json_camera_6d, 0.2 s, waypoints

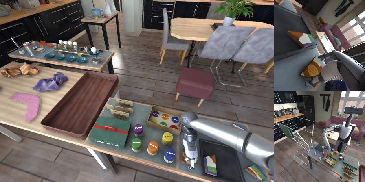R 248 317 584, 0 70 71, 5 71 -70, 73, tips 13 -2 105, 19 83 106, 5 84 105, -9 34 55. Base. Camera 1499, 0 -70 -71
{"arm": {"position": [0.248, 0.317, 0.584], "rotation": [0.999, -0.036, 0.034, 0.049, 0.710, -0.703], "gripper": 0.073, "thumb": [0.013, -0.002, 0.105], "index": [0.019, 0.083, 0.106], "middle": [0.005, 0.084, 0.105], "ring": [-0.009, 0.034, 0.055]}, "base": [0.000, 0.000, 0.000]}

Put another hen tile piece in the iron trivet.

{"arm": {"position": [0.248, 0.321, 0.587], "rotation": [0.999, -0.036, 0.034, 0.050, 0.710, -0.702], "gripper": 0.072, "thumb": [0.013, -0.002, 0.105], "index": [0.020, 0.084, 0.106], "middle": [0.005, 0.082, 0.105], "ring": [-0.008, 0.034, 0.056]}, "base": [0.000, 0.000, 0.000]}
